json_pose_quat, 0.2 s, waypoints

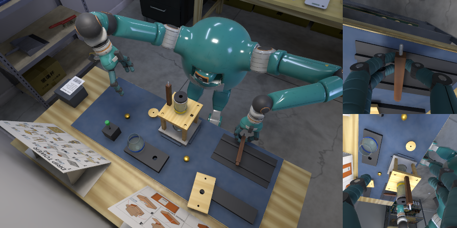R 490 -247 342, -6 25 -97, -97 -23 0, 100, tips 0 -59 145, 12 58 147, -12 58 147. L 414 260 55, 17 -1 -99, -1 100 -1, 11, tips 0 15 144, 12 -13 147, -12 -14 146. Base. Camera 913 129 943, -48 -22 -85, -37 93 -3
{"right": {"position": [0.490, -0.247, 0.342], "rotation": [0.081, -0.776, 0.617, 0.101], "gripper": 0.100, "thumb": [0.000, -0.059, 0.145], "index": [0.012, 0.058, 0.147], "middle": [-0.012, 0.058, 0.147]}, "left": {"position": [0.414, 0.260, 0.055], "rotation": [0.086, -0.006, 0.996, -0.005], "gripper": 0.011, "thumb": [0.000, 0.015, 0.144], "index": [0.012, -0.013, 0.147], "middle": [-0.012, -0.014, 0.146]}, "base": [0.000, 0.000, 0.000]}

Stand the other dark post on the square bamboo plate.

{"left": {"position": [0.416, 0.252, 0.093], "rotation": [0.075, -0.049, 0.995, -0.050], "gripper": 0.000, "thumb": [0.000, -0.015, 0.128], "index": [0.012, 0.012, 0.134], "middle": [-0.012, 0.009, 0.135]}}
